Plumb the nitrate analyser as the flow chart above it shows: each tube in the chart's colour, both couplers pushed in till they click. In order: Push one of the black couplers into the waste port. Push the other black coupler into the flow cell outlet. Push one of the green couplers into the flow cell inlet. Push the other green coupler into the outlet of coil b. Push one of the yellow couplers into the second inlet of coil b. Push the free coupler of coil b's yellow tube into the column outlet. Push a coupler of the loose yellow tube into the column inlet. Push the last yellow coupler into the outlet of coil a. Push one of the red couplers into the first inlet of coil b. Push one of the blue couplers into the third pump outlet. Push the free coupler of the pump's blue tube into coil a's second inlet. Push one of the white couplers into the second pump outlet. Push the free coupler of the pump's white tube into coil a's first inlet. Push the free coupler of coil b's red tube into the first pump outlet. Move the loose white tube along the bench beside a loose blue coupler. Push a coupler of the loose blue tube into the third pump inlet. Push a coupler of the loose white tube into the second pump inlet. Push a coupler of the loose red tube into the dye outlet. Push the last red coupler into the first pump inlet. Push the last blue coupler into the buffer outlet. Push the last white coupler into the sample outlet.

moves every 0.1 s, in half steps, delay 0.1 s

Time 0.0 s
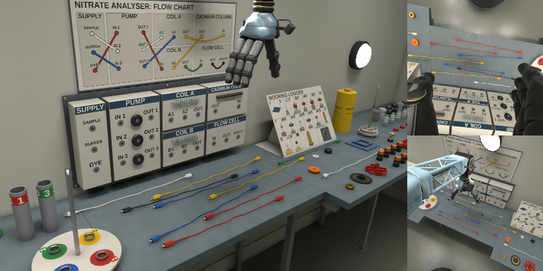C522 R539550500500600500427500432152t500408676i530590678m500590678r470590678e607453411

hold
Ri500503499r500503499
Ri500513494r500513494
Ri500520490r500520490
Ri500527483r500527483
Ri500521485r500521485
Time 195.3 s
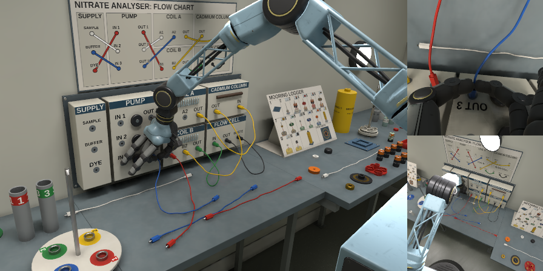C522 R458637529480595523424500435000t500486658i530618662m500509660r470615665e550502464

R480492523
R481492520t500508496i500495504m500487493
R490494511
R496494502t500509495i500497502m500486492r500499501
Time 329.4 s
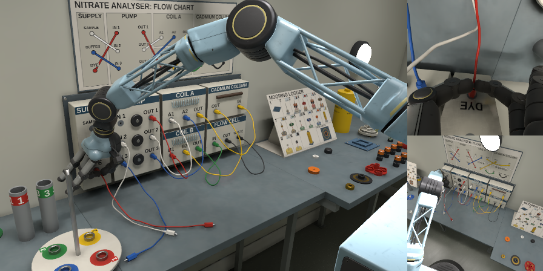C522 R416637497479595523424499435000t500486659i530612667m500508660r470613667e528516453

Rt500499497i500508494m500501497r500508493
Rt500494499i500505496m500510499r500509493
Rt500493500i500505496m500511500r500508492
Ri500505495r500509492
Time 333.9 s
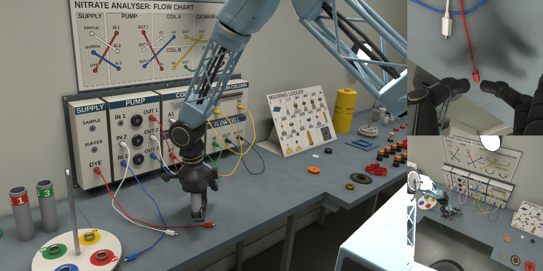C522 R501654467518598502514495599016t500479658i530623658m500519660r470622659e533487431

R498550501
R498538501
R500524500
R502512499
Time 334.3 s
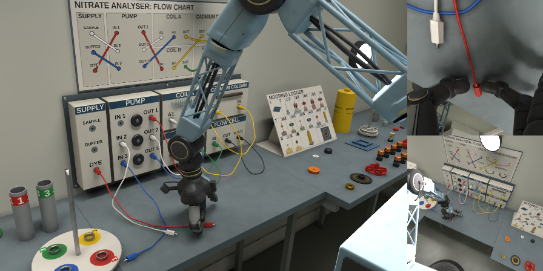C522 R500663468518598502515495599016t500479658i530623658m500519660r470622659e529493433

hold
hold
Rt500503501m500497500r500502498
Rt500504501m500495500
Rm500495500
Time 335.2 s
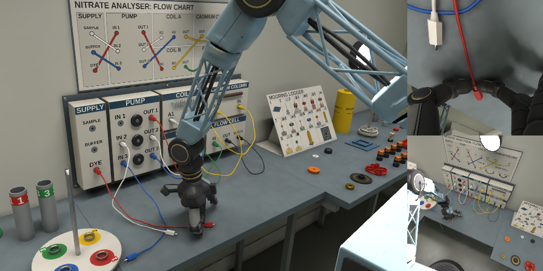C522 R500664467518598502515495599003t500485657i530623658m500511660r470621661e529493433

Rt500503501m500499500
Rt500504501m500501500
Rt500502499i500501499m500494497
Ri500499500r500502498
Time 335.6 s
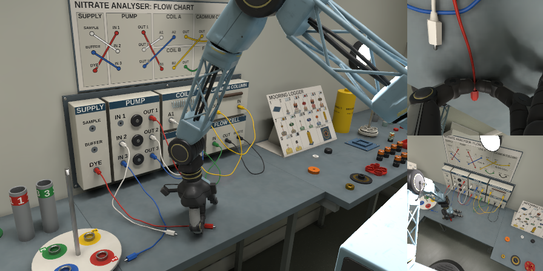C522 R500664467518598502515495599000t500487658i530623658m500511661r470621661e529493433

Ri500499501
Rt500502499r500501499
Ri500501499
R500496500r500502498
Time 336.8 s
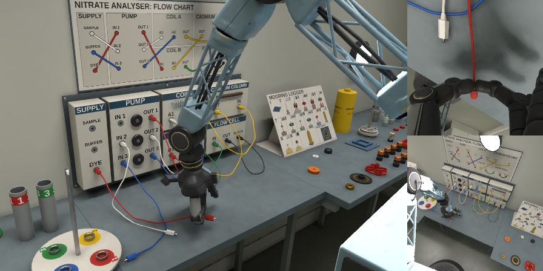C522 R500655468518598502515495599000t500487658i530619662m500509660r470614666e533486430

hold
hold
hold
R498486496
R498468490500498500500
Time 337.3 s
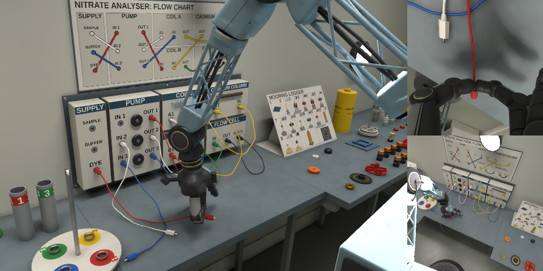C522 R500654467518598502515495599000t500487658i530619662m500509660r470616664e534486430

R492440477499486503500e532456479
R487422466497470503500e546440472
R482406460498448505500e560430468
R473400462498432505500
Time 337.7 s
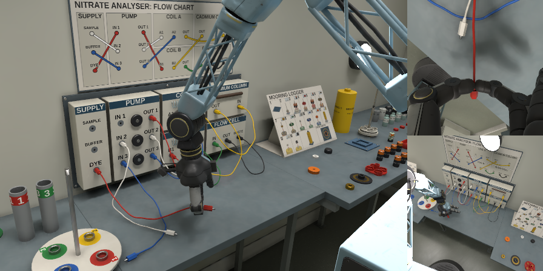C522 R498639461514599505495496600000t500487658i530619662m500508660r470616664e542474424

R462402476499422507500
R453408493498420505500
R448420511500418504500i500501499r500504497
R444428522502418504500
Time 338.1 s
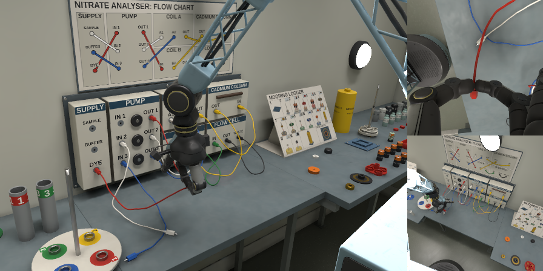C522 R489620459506599510442495581000t500487658i530619662m500508660r470617664e555464421

R442436531503418503500
R441442538505420502500
R438450546509420500500r500501499
R438456551511418499500
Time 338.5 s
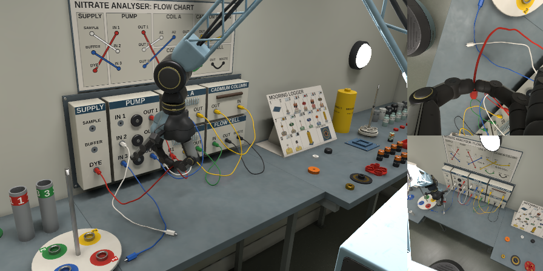C522 R476608466497599515407492535000t500487658i530618663m500508660r470620661e560463426

R437464558513418499500
R435472565515420500500r500499501e508524551
R432478573517420499500e502532556
R431482580518422496500r500499500
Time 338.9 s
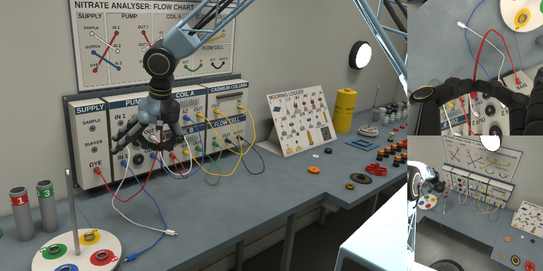C522 R462601479488597520403493477000t500487658i530618663m500508660r470620661e561468436

R428486586518428496500r500501499
R428492588516438497500
R434498586511462499500
R441500578507484501500
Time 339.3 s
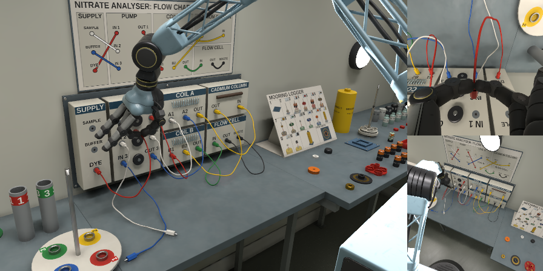C522 R447599497482595523421500439000t500487658i530618663m500508660r470618663e557479448

R454500559
R471500538
R486500517501500502500
Rr500502498
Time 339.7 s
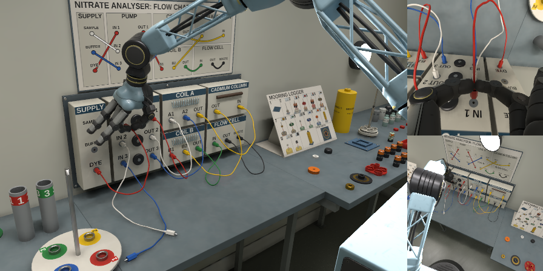C522 R440600506481595524422500437000t500487658i530618663m500508660r470618663e553486452

R500500500
Ri500502498r500502498
R501500502r500503498
R494498507501500502500i500502498
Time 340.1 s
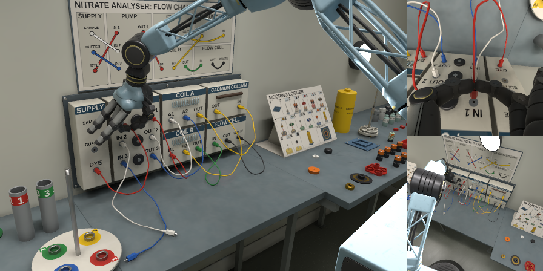C522 R440600506480595524422500437000t500487658i530616664m500508660r470616664e553486452

R491494513503500503500
R489498514r500501499
R490502511
R492506510r500499501
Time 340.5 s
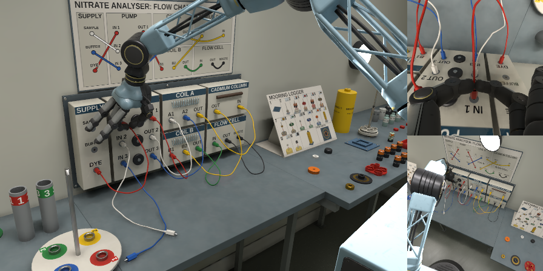C522 R438599509479594526422500437000t500487658i530615665m500508660r470619662e552487453

R493506510r500498501
R494504507r500499501
R494502507
R496502506r500498501
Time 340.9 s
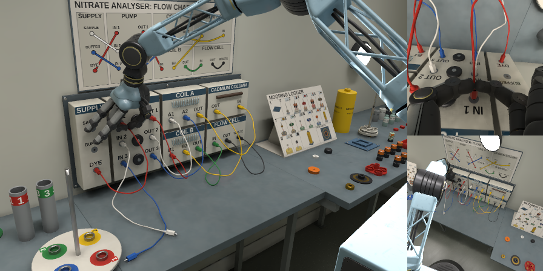C522 R437600510479594526422500437000t500487658i530615665m500508660r470619662e550489454

R496500506r500501499
R494494505497496499500r500501499
R492488506497492497500i500505496r500499500
R492490510r500499501
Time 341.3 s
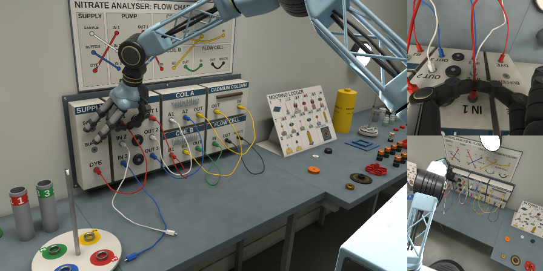C522 R436600510480595524424500435000t500486658i530615665m500508660r470617663e550490455

R490494511t500504498m500493496r500499501
R488498512
R486498517t500505497m500492496
R485498520t500506497m500491496
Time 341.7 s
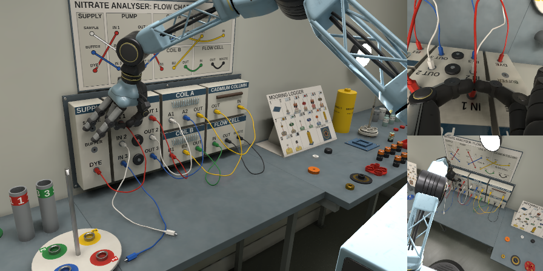C522 R435599511480595523424500435000t500486658i530618663m500508660r470617664e550492455

R484496523
R483496521t500507496i500501499m500490494r500499501
R481492522
R480492524t500508496m500488494r500499500
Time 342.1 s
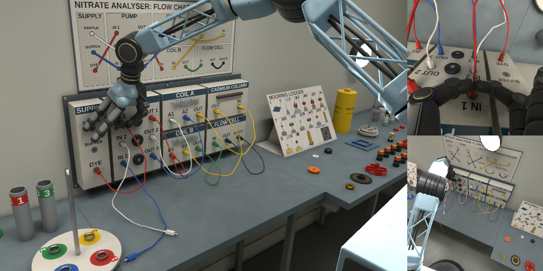C522 R435599512481595523424500435000t500485658i530616664m500508660r470616664e549493456

R481492522t500508495m500488493r500502499
R491494513t500509495i500502498m500487493r500500499
R499494503m500487492r500496502
R501494502
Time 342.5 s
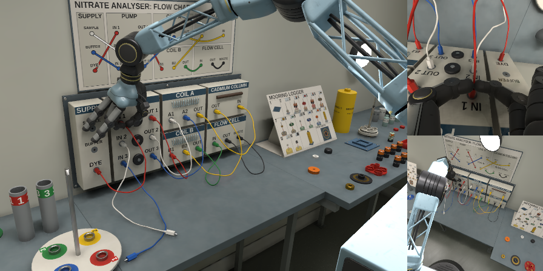C522 R435599511480595524424500435000t500486658i530614666m500508660r470614665e549492455

Rt500510494i500503497m500485491r500497503
hold
Rt500511494i500504497m500483490r500498502
R500500500
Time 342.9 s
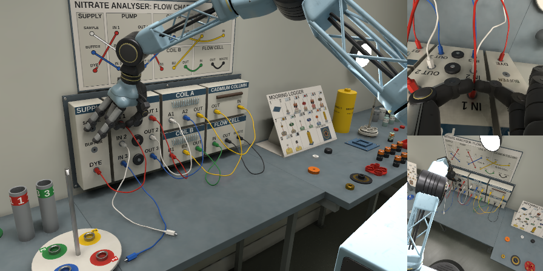C522 R435599511480595524424500435000t500486658i530612668m500508660r470612667e549492455

Rt500512493i500504497m500482489r500500499
Rt500513492m500481488r500499500
Rm500480487r500498501
Rr500497502
Rt500510493i500504497m500485490r500501500
Rt500502497i500508493m500498496r500509494
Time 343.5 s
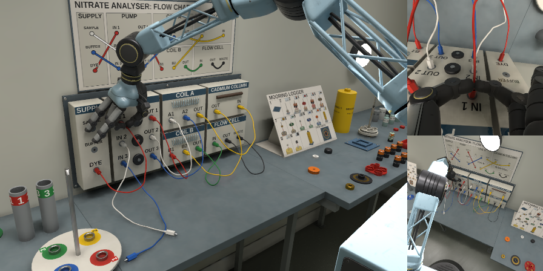C522 R435600511480595524424500435000t500486658i530614666m500508660r470609669e550492455

Rt500494499i500509493m500509499r500514489
Rt500493500i500509492m500511500r500512490
Rt500493500i500509492m500511501r500508493
Rt500496500i500505496m500505501
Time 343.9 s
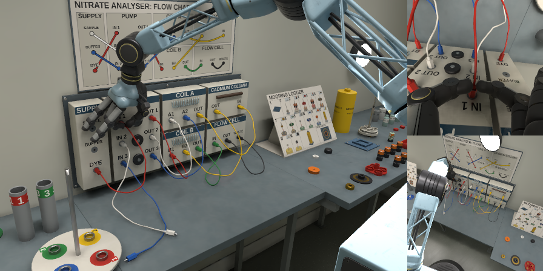C522 R435599511480595524424500435011t500481658i530620661m500516659r470622659e550492455

Rt500499500i500504496
Ri500502498
hold
hold
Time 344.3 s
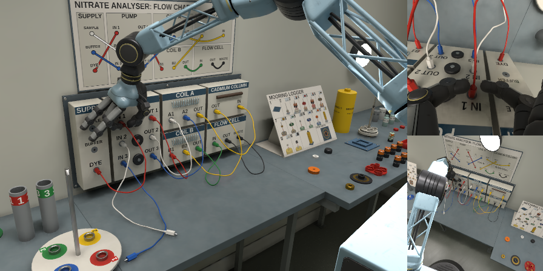C522 R435599511480595524424500435017t500479658i530625657m500519660r470624657e550492455

R504488498
R506474493
R512464474499494498500
R518466452498486496500
R523492430498472492500
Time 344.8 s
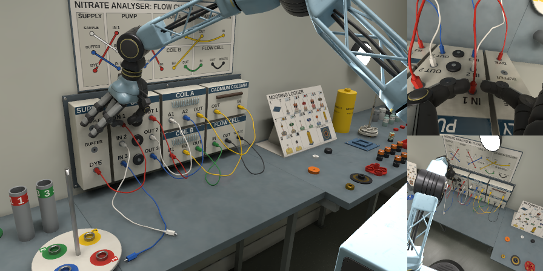C522 R437594508480595523426500432016t500479658i530625657m500519660r470624657e553486453

R529526416497462488500
R532552412496454486500
R535558413496450486500
R534558412495444489500
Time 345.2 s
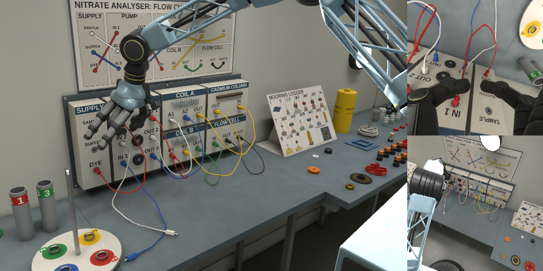C522 R443600491482597516448504415016t500479658i530625657m500519660r470624657e557483453

R530560413493442490500
R529564416493440490500e514524535
R526566418493438490500
R522570419492436493500
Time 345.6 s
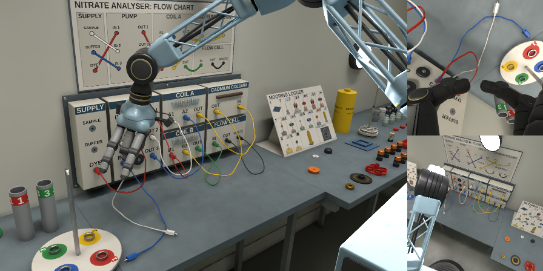C522 R449613473484599506488504401016t500479658i530625657m500519660r470624657e560486458

R520572420491438495500
R517576422492440497500
R515576423493442499500
R512578422491446500500
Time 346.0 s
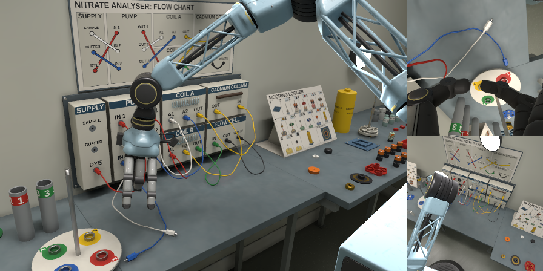C522 R453627456487599495532499405016t500479658i530625657m500519660r470624657e558496466

R516578424492450502500
R515572427494460501500
R515566433495468503500
R513550448496480502500
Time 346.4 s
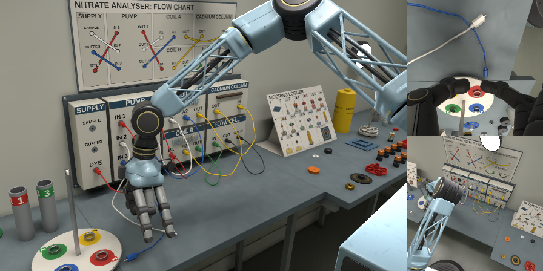C522 R457643441490599487561496421016t500479658i530625657m500519660r470624657e554506470

R510534465
R504514480
hold
hold
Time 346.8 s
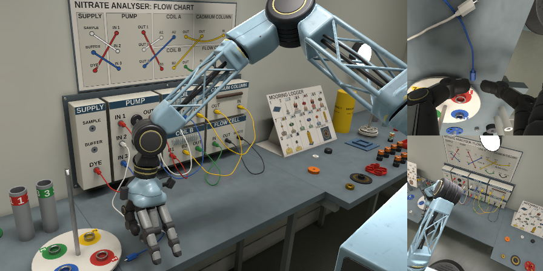C522 R458649434490598485566495425016t500479658i530625657m500519660r470624657e552508469

R501498502
hold
hold
R500508500
R498518501e497518508
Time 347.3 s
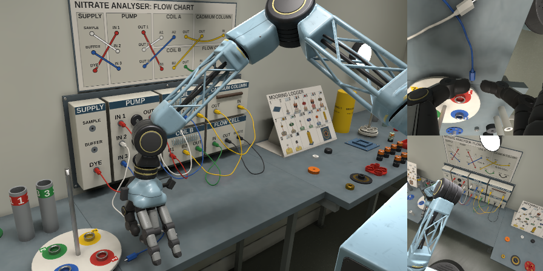C522 R458649434490598485566495425016t500479658i530625657m500519660r470624657e552508470

R496534502e489528510
R497546503500498500500
R496552502
R498552501
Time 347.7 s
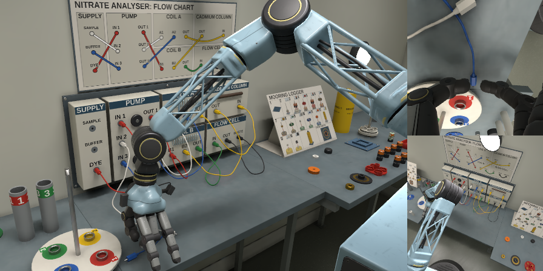C522 R458657435490598485566495425016t500479658i530625657m500519660r470624657e549515471

R498538501500500500500
R500524500
R501512502
hold
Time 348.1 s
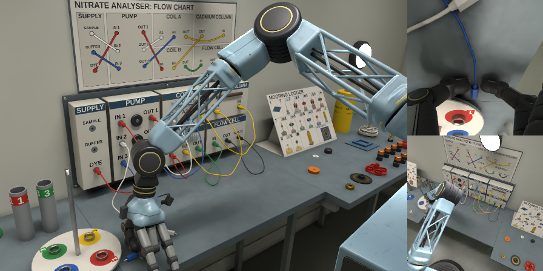C522 R457664435491598484566494425016t500480657i530625657m500519660r470624657e546518471

hold
Rt500499501
Rt500500501m500498500
Rt500504501m500495500
hold
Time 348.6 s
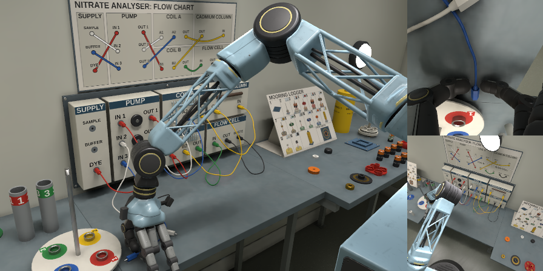C522 R457664435490598485566495425013t500481657i530625657m500517660r470624657e546518471

Rt500504501m500495500
Rt500503500m500495500
Rt500503500m500495500
Rt500503500m500495500
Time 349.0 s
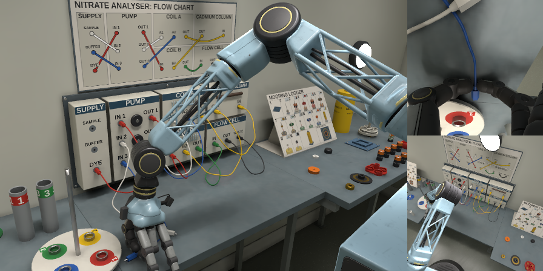C522 R457664435490598485566495425003t500485657i530625657m500511660r470624657e546518471

Rt500503501m500495500
Rt500503501m500499500
Rt500502499i500499501m500494497r500499501
Rt500502498i500496503r500497503
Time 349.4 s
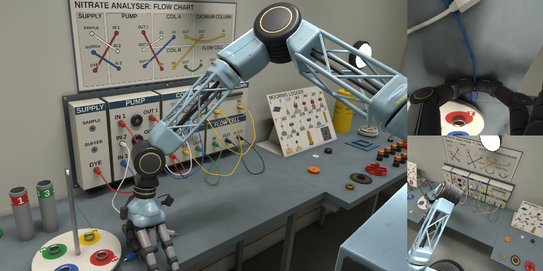C522 R457664435490598485566495425000t500487658i530625657m500510661r470624657e546518471

Ri500495504r500496504
Ri500496504r500495504
hold
R502500499
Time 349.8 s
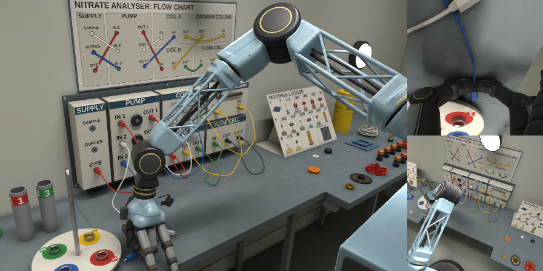C522 R457664435491598485566495425000t500486657i530620661m500509660r470619662e546518471

R502492499
R502482499i500501499r500499501
R500466500
R500458500i500500499r500498501
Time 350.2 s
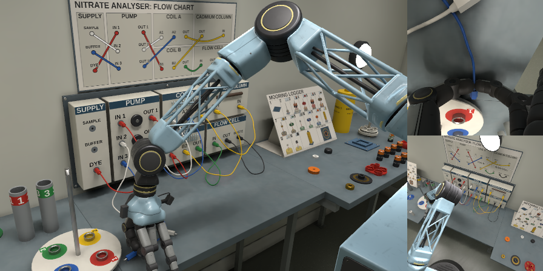C522 R458661435491598485566495425000t500486657i530620661m500509660r470618662e547516471

R500462500i500498502r500498502
R500472500i500496503
R500486500i500496503r500499501
Ri500499500
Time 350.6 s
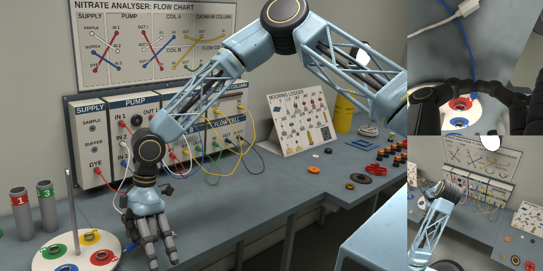C522 R458655435490598485566495425000t500486657i530614666m500509660r470616664e550512471

Ri500505496
Rr500499500
R498498501
R495492509500504500500
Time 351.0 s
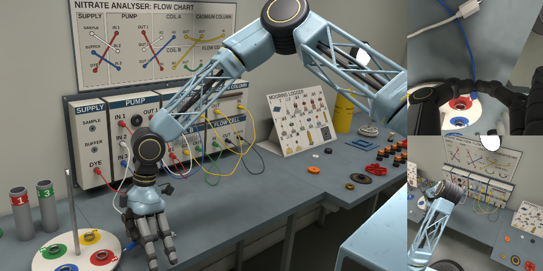C522 R457655435491598484566495425000t500486657i530616665m500509660r470614665e550512471

R490484522502508499500
R482470542504520498500
R473456556505534497500
R467446571507552497500
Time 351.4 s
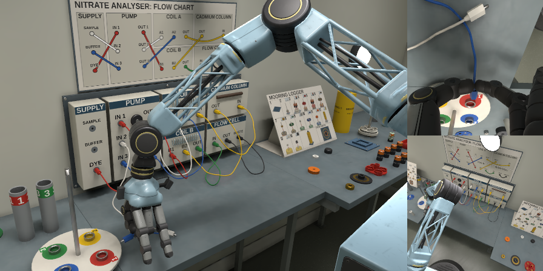C522 R454649443490599488555495417000t500486657i530616664m500509660r470615664e550509469

R463440577508562498500r500501500
R459438578509570500500
R458438577510574502500i500504497r500501499e484458457
R457438573509578505500r500501499e481462454
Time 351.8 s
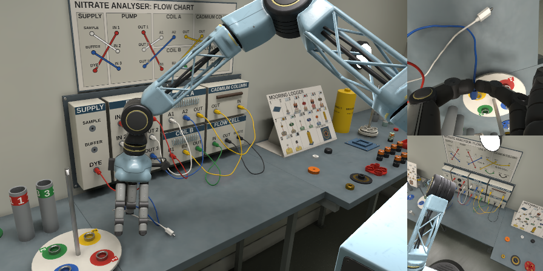C522 R446637458487599499510500401000t500486657i530617664m500509660r470616664e548500461

R454438572510578507500
R450440572509576509500
R441442567508574512500i500501499r500501499
R430452563506570513500
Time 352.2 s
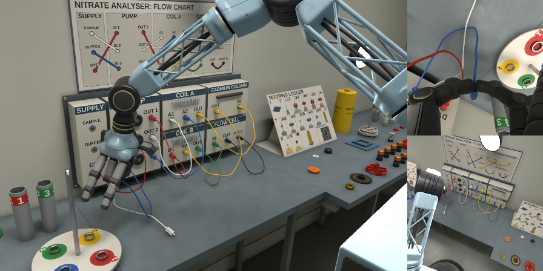C522 R435625473484598512456504410000t500486657i530620661m500509660r470617663e543495452

R423460558507564515500
R433476560506554513500i500499500
R452488564505542511500i500499501
R479498558503524507500i500498501
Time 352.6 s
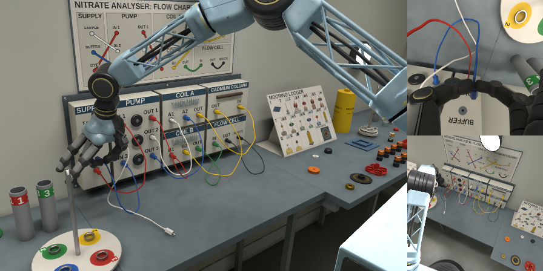C522 R421618486483596521424501434000t500486657i530620661m500509660r470617663e533499446

R495502542
R503502521
hold
Ri500499501r500499501
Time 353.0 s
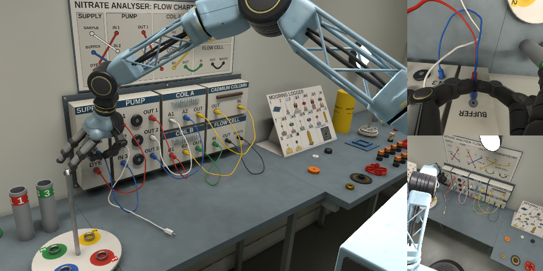C522 R421619492482596522422500437000t500486657i530618662m500509660r470617663e533501447

hold
R500498500i500498502r500498502
R496494506501500502500
R492492510
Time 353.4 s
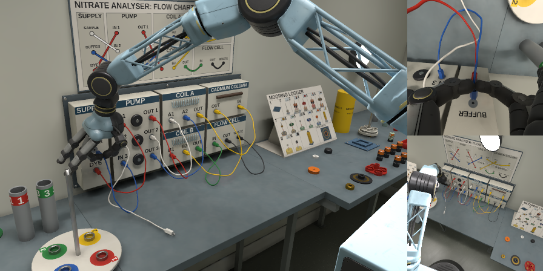C522 R420618492482596523422500437000t500486657i530616664m500509660r470616664e533501447

R492496512
R492502510
R493506508
R493504508
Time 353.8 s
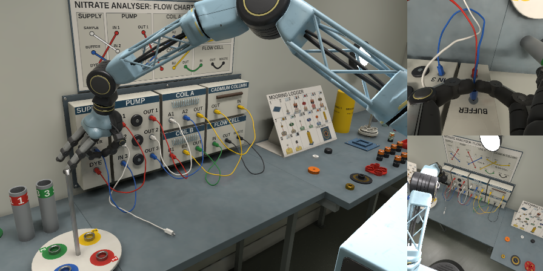C522 R418618494481596523422500437000t500486657i530616664m500509660r470615665e532503448

R494504507
R494504507
R494502507
R494498507i500499500
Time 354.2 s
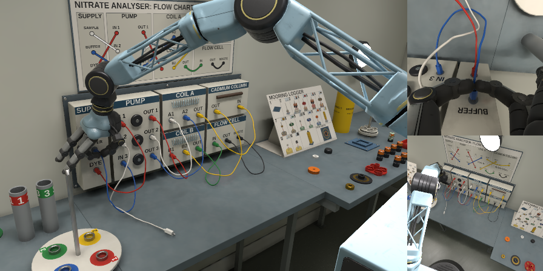C522 R417619495481596523422500437000t500486657i530616664m500509660r470615665e531505448

R495492504503496501500
R494488505503494503500i500501500
R493488508t500503499m500494497
R491494513t500504498m500493496
